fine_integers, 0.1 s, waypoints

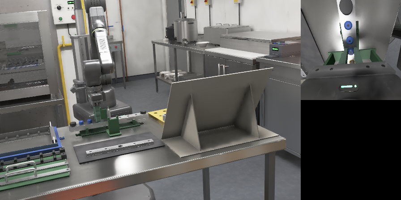R 447 -183 63, 0 1 -100, -98 19 1, 18. Base. Camera 1858 -686 524, -85 47 -26, 50 86 -8
44717,-18342,6297,-20041,24183,116,1837,0,0,0

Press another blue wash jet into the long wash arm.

44727,-18337,6340,-19944,24265,37,2837,-2,-75,0
